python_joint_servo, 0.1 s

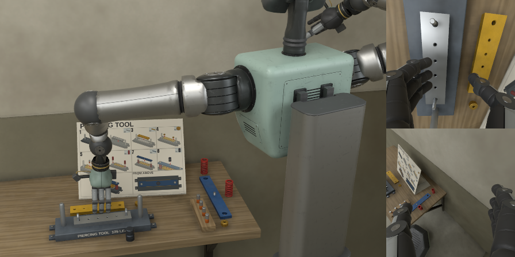R joints 56 132 -25 138 -34 30 -158, 410 -346 631, 71 33 -62, 51 -85 14, 126, tips 0 -75 145, 23 74 147, 0 74 147, -23 74 147. L joints 76 62 -110 87 -55 -8 -82, 492 452 86, 7 4 -100, 96 -27 6, 60, tips 0 39 145, 23 -38 147, 0 -38 147, -23 -39 147. Torso joints 908. Base. Camera -1102 933 1106, 81 -43 -41, -47 -88 1
right.servo_j([0.978, 2.296, -0.439, 2.415, -0.589, 0.526, -2.749])
right.gripper.move(0.126)
right.move_thumb(0.000, -0.075, 0.145)
right.move_index(0.023, 0.074, 0.147)
right.move_middle(0.000, 0.074, 0.147)
right.move_ring(-0.023, 0.074, 0.147)
left.servo_j([1.333, 1.089, -1.920, 1.516, -0.954, -0.146, -1.428])
left.gripper.move(0.060)
left.move_thumb(0.000, 0.039, 0.145)
left.move_index(0.023, -0.038, 0.147)
left.move_middle(0.000, -0.038, 0.147)
left.move_ring(-0.023, -0.039, 0.147)
torso.move(0.908)
base.move(0.000, 0.000, 0.000)

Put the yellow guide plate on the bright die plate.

right.servo_j([0.967, 2.293, -0.426, 2.407, -0.591, 0.530, -2.746])
left.servo_j([1.382, 0.975, -1.953, 1.381, -0.939, -0.101, -1.433])
left.gripper.move(0.063)
left.move_thumb(0.000, 0.042, 0.145)
left.move_index(0.023, -0.039, 0.147)
left.move_middle(0.000, -0.040, 0.147)
torso.move(0.905)
